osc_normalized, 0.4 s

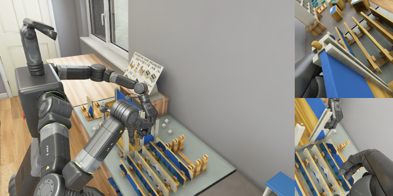R 266 -427 1161, 0 0 -100, 87 50 1, 36, tips 15 22 124, 24 72 126, 6 72 125, -10 40 66, -21 39 59. L 494 -166 982, 2 -2 -100, 1 100 -2, 6, tips 15 -34 124, 24 -55 125, 4 -55 125, -10 -40 62, -20 -35 59. Base. Camera -61 -988 1719, 48 73 -49, 85 -53 4

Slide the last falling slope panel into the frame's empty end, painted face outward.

[-0.002, 0.000, 0.000, 0.000, 0.000, 0.000, 0.25, 0.000, 0.000, 0.000, 0.000, 0.000, 0.000, 0.000, 0.000, 0.000, 0.000, 0.000, 0.000, 0.000, 0.000, 0.000, -0.003, -0.001, 0.068, 0.000, 0.000, 0.000, 0.52, -0.002, 0.062, 0.002, 0.001, -0.074, 0.001, 0.003, -0.073, 0.002, 0.000, 0.001, 0.008, -0.008, -0.005, 0.001, 0.000, 0.000, 0.000]
